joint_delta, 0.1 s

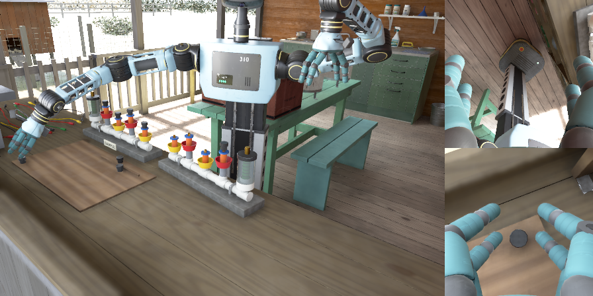R joints 63 69 -77 54 -117 40 -47, 560 -693 941, 47 -45 -76, -69 -72 0, 39, tips 19 -27 131, 19 28 131, -19 28 131, -19 -28 131. L joints 161 72 -125 110 -59 115 -11, 349 339 1255, 0 0 -100, 64 -77 0, 112, tips 19 66 131, 19 -66 131, -19 -66 131, -19 66 131. Torso joints 751. Base. Camera 1413 355 1465, -88 -27 -40, -31 95 3

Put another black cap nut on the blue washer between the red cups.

R482485496481499477508483t500507500i500493500m500492500r500507500 B500500500
